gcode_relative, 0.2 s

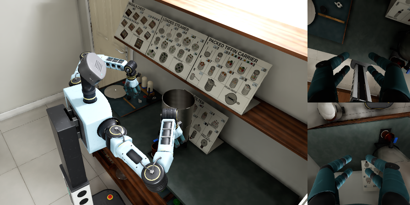R 383 -310 357, 29 0 -96, 0 100 0, 30, tips 18 -23 131, 19 23 131, -19 23 131, -19 -24 131. L 431 234 307, 8 3 -100, 36 -93 0, 42, tips 18 30 131, 19 -29 131, -19 -30 131, -19 29 131. Base. Camera -246 -957 1317, 46 64 -62, 83 -56 5

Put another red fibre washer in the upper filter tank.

T1 G91 G1 X0.6 Y-0.6 Z-0.3 A0.0 B0.0 C0.0 S30.2
T2 G91 G1 X0.6 Y-0.6 Z-0.1
M100 (base) -20.0 39.2 -3.3
